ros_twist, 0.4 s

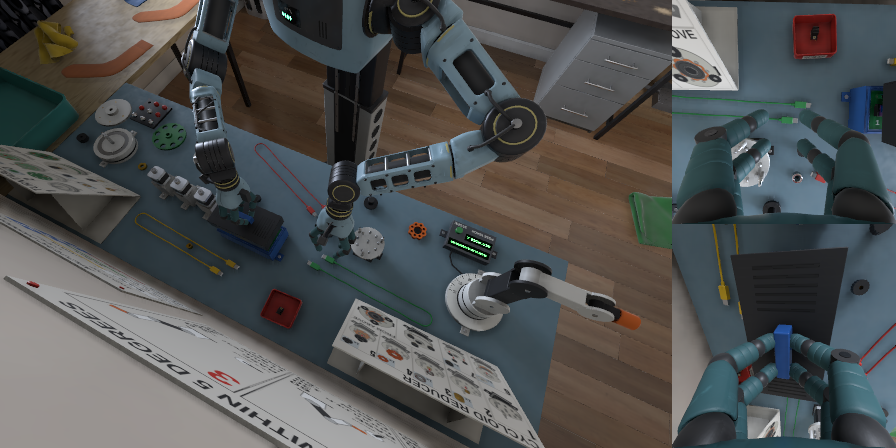R 495 40 932, 14 11 -98, -97 -18 -16, 9, tips 19 -14 130, 19 12 130, -19 12 130, -19 -13 130. L 427 295 948, 32 5 -95, 19 -98 1, 30, tips 19 23 131, 19 -24 130, -19 -23 131, -19 23 131. Base. Camera 628 463 1684, -32 -24 -92, -59 80 0

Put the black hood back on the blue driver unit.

right_twist: {linear: {x: -0.002, y: 0.000, z: -0.034}, angular: {x: 0.00, y: -0.04, z: -0.03}}
right_gripper: {position: 0.000}
right_thumb: {thumb_x: 0.000, thumb_y: 0.000, thumb_z: 0.000}
right_index: {index_x: 0.000, index_y: 0.000, index_z: 0.000}
right_middle: {middle_x: 0.000, middle_y: 0.000, middle_z: 0.000}
right_ring: {ring_x: 0.000, ring_y: 0.000, ring_z: 0.000}
left_twist: {linear: {x: 0.000, y: -0.001, z: 0.000}, angular: {x: 0.00, y: 0.00, z: 0.00}}
left_gripper: {position: 0.031}
left_thumb: {thumb_x: 0.000, thumb_y: 0.000, thumb_z: 0.000}
left_index: {index_x: 0.000, index_y: 0.000, index_z: 0.000}
left_middle: {middle_x: 0.000, middle_y: 0.000, middle_z: 0.000}
left_ring: {ring_x: 0.000, ring_y: 0.000, ring_z: 0.000}
cmd_vel: {linear: {x: 0.000, y: 0.000}, angular: {z: 0.000}}
